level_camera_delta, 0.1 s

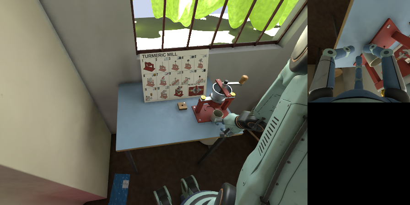R 369 636 367, -6 90 42, -12 -43 90, 24, tips 0 -20 145, 18 10 145, -17 10 144. Base. Camera 676, 0 77 64, 100 0 0

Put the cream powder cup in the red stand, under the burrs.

R500501502505500501507t500496502i503501502m496502502 B500500500
